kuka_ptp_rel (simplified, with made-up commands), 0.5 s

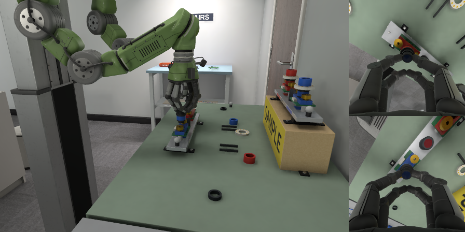R joints -16 -7 36 88 107 162 80, 450 -97 136, 1 0 -100, 74 68 0, 17, tips 18 -17 146, 18 16 146, -18 6 143, -18 -5 143. L joints -19 -22 59 75 121 148 -93, 423 74 136, -2 -2 -100, 61 -79 1, 17, tips 18 17 146, 18 -16 146, -18 -6 143, -18 6 143. Torso joints 807. Base. Camera 589 -826 366, -22 92 -33, 97 22 -2

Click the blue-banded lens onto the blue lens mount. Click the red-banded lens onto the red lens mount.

R: PTP_REL {A1 -0.28, A2 1.33, A3 -3.09, A4 1.41, A5 1.41, A6 -2.27, A7 2.06}
R: GRIP(1.6)
L: PTP_REL {A1 -0.72, A2 0.99, A3 -1.14, A4 -0.63, A5 -0.28, A6 -0.83, A7 1.04}
L: GRIP(2.2)
